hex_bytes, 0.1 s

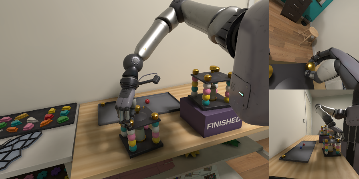R -41 287 446, 1 100 1, -41 1 -91, 17, tips 13 24 104, 21 54 105, 5 53 104, -9 36 47. Base. Camera 1239, -3 36 93, 100 9 0

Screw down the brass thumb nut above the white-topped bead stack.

7EC7F78047F17EB880FA37DC78D83180D84881D80182F80E800800800800800800
